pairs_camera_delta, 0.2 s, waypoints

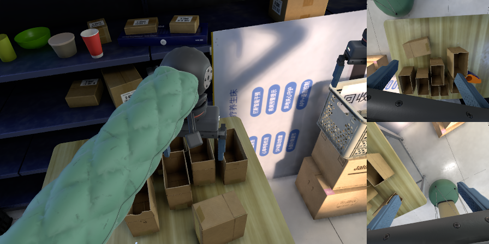R 501 -113 746, 9 72 69, 99 4 -17, 110. L 23 68 580, 9 72 69, -99 -4 17, 110. Camera 979, -9 -72 -69

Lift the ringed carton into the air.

R: position x=+0 y=-6 z=-6 rotation rx=+0.0 ry=+0.0 rz=+0.0 | L: position x=+0 y=-6 z=-5 rotation rx=+0.0 ry=+0.0 rz=+0.1
